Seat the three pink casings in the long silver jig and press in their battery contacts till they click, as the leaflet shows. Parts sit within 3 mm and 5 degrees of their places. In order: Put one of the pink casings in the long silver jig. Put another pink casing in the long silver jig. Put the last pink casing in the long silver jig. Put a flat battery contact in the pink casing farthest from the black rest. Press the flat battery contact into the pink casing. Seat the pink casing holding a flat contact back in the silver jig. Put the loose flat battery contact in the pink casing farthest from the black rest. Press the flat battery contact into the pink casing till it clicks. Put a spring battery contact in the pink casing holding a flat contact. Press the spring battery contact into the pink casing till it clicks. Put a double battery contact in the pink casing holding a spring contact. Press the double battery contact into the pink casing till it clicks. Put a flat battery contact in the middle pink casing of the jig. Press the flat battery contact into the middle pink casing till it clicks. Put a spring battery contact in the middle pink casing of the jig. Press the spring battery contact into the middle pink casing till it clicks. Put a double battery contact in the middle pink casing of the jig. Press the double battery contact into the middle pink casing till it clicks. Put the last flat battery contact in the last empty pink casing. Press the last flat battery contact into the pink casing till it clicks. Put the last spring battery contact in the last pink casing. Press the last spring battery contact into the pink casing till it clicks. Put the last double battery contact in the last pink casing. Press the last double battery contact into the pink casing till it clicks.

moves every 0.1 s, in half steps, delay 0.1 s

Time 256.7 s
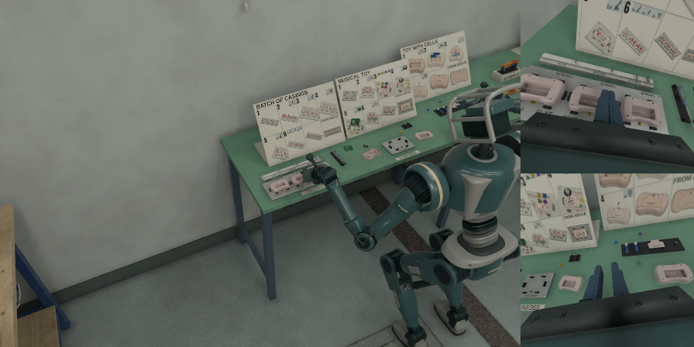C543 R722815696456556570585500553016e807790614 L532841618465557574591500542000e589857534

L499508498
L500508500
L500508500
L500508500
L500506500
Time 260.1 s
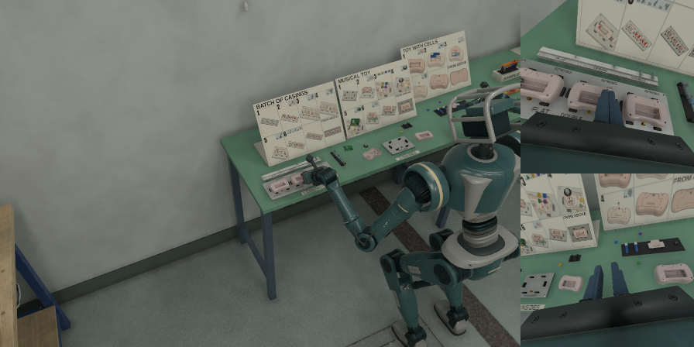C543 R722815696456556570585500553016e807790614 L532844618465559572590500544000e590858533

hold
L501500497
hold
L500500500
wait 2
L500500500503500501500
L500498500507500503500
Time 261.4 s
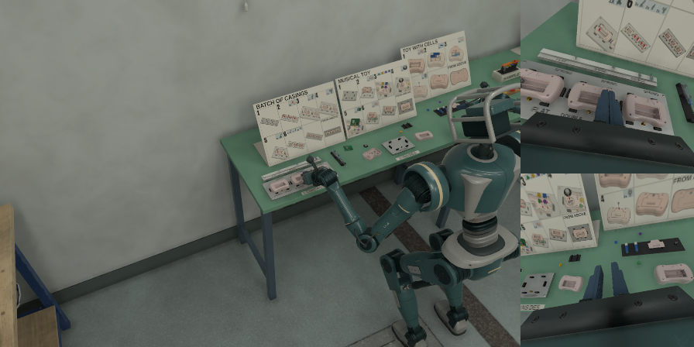C543 R722815696456556570585500553016e807790614 L532844618464557574590500544000e591859533

L500500500
hold
hold
hold
L502500503494500499500
L506498510485500498500
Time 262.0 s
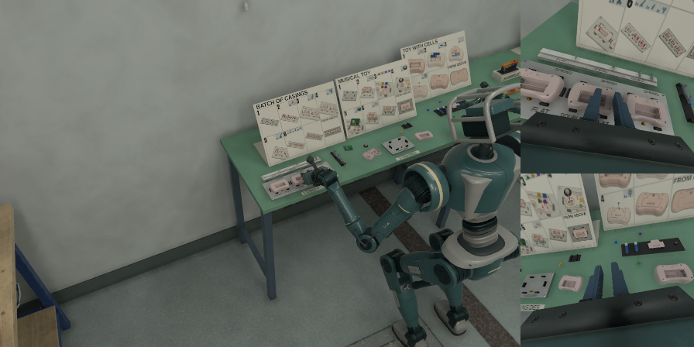C543 R722815696456556570585500553016e807790614 L532844618464557574590500544022e591859533

L507498512476500496500e468480525
L508500509477500493500
L507504503483498492500
L503506501
L500506500497500499500
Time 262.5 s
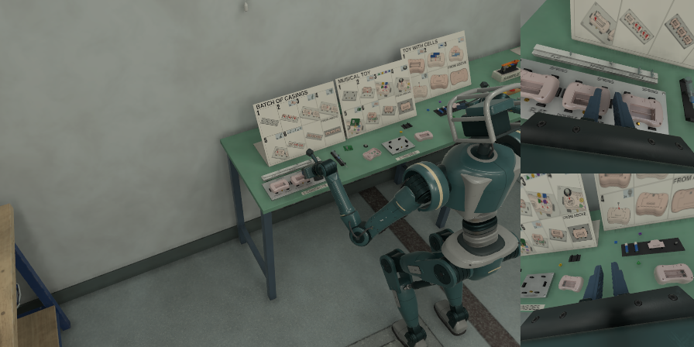C543 R722815696456556570585500553016e807789614 L534844620467571563590503544022e584854538

L500504500
hold
hold
L503500501503500493500
L503500501507500489500
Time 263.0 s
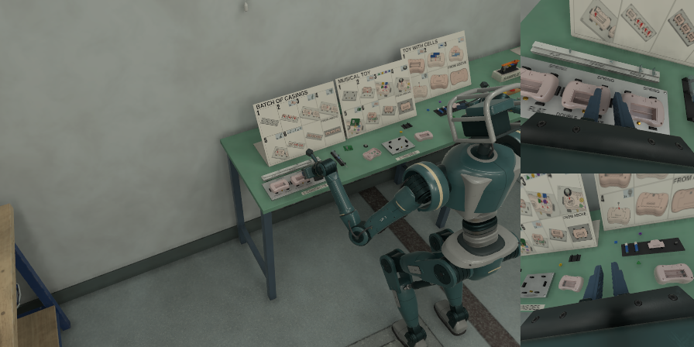C543 R722815696456556570585500553016e807789614 L534845620468571562590503544022e584854538

L501502502505500490500
L501504502
L503506501
L503508501
hold
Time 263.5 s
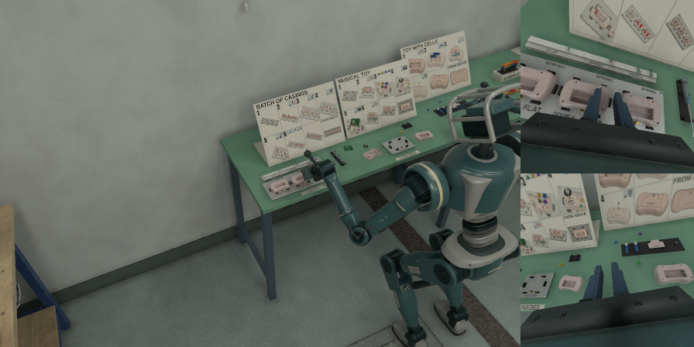C543 R722815696456556570585500553016e807789614 L535845620471571565590497544023e584854538

hold
L504512502
L506516501
L507520503
L507524503
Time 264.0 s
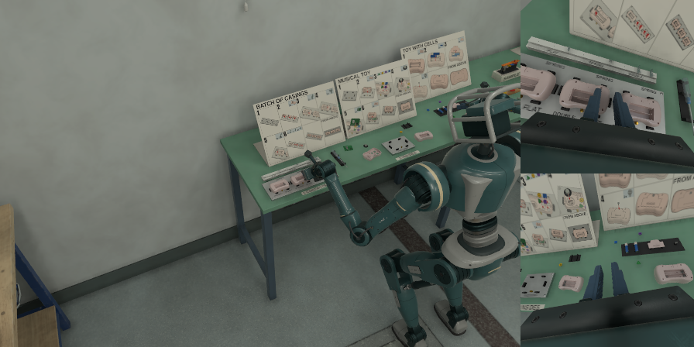C543 R722815696456556570585500553016e807789614 L535845620470570565590497544023e585855538

L508530505
L509532504
L509534504
L509536504
hold
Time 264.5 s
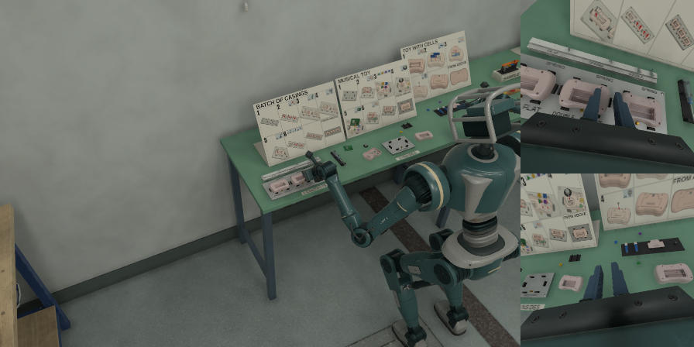C543 R722815696456556570585500553016e807789614 L535846620468568566589499545023e586855537

hold
L504514502492502495500
L498492501490502499500
L499470503e477482519
L501454513500502500500e480482529
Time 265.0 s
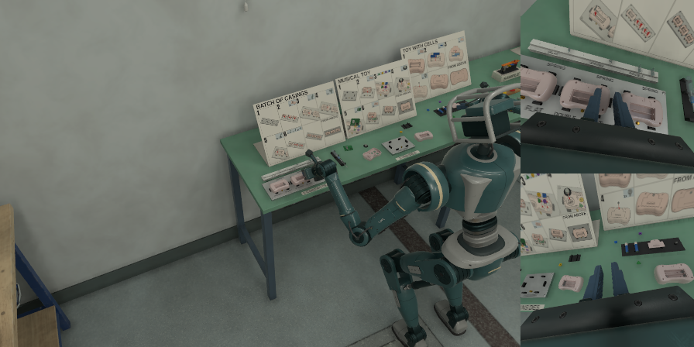C543 R722816696456556570585500553016e807790614 L535843620468571563590501544022e583853539

L507470545508502502500e492492536
L514492579514502503500e506502543
L519504594515504505500e516508549
L518506593516504507500e522508547
L513516574513502506500
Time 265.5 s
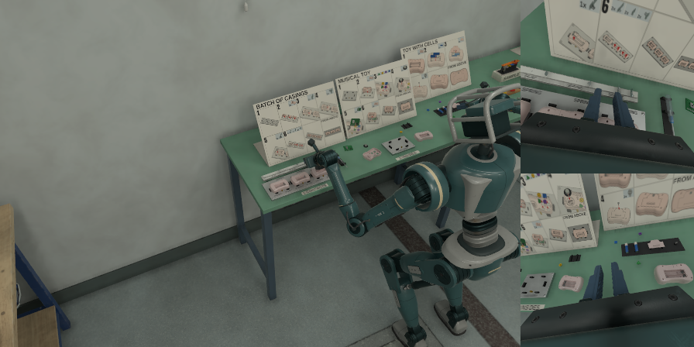C543 R722815696456556570585500553016e807790614 L538840640468562572591499541022e584853551

L509526549509502504500
L505528523
L501524506
L500514500501500502500
L500504500
